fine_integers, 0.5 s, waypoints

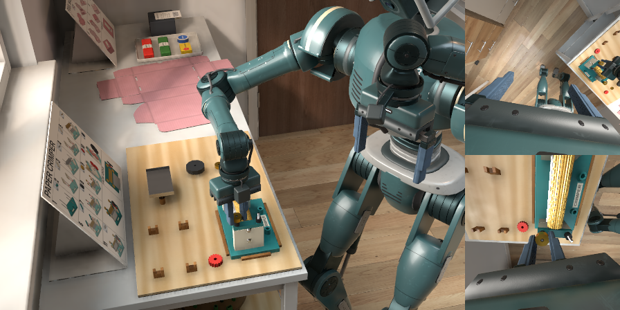R 436 -151 128, 0 1 -100, -97 24 0, 24. L 405 218 478, 0 0 -100, 0 -100 0, 110. Base. Camera 1103 657 1065, -51 -63 -58, -75 66 -4
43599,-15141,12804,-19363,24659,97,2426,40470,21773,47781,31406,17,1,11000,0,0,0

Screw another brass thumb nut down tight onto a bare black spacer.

43667,-15215,12804,-19537,24523,96,3926,40485,21749,47778,31409,18,-2,11000,-17,-9,0
